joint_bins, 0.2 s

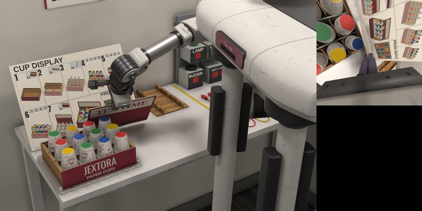R joints 7 106 -95 122 -112 87 19, 602 353 154, 56 9 -82, 81 13 57, 2. Torso joints 632. Base. Camera -751 534 869, 86 -21 -47, -25 -97 -1

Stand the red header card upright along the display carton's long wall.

128 132 139 121 144 131 118 0 128 128 128 128
